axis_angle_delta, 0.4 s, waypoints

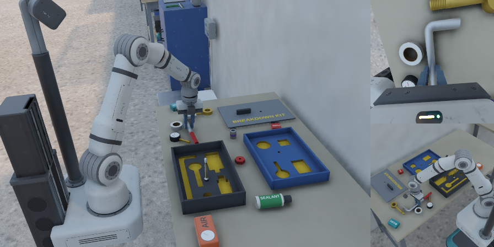R 412 362 26, -9 -1 -100, 99 8 -9, 17. Base. Camera 255 -990 813, 9 86 -49, 99 -14 -7

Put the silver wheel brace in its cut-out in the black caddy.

position: -1.3 -6.4 6.3; rotation: -0.71 -0.32 0.63 0.5; gripper: 0.8
base: 0.0 0.0 0.0
